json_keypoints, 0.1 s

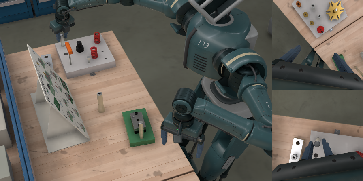R 529 -614 91, 9 -26 -96, -94 -35 1, 30. L 338 360 244, -1 -2 -100, 66 -75 1, 110. Base. Camera 769 1204 1343, -24 -70 -67, -94 34 -3
{"right": {"points": [517.8, -582.1, 206.6, 552.3, -604.6, 91.1, 505.5, -622.4, 91.4]}, "left": {"points": [338.5, 362.1, 363.9, 380.6, 311.0, 244.5, 295.1, 409.0, 243.3]}, "base": [0.0, 0.0, 0.000]}

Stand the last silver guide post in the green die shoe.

{"right": {"points": [518.1, -582.8, 204.0, 552.8, -605.4, 88.6, 506.0, -623.2, 88.9]}, "left": {"points": [338.4, 362.2, 363.9, 380.5, 311.2, 244.5, 295.0, 409.1, 243.3]}, "base": [0.1, 0.0, 0.000]}
